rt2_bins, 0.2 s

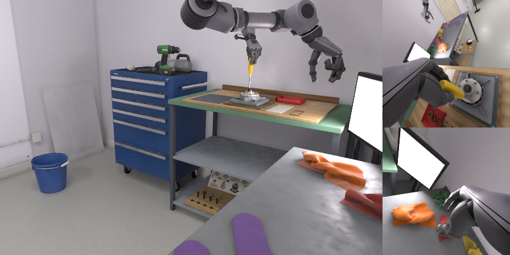R 380 -400 1120, 0 0 -100, 98 -18 0, 41, tips 15 19 124, 23 75 126, 5 75 125, -11 40 66, -27 38 59. L 436 463 1103, 5 2 -100, -5 100 1, 20, tips 15 -28 124, 22 -64 125, 5 -61 125, -12 -43 56, -28 -40 50. Base. Camera -207 -1330 1243, 15 95 -29, 99 -15 1

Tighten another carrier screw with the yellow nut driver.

0 128 128 128 128 128 128 144 128 128 128 128 128 128 128 128 128 128 128 128 128 128 128 129 128 128 129 128 217 242 127 128 129 128 128 128 128 128 128 128 128 128 128 128 128 128 128 128
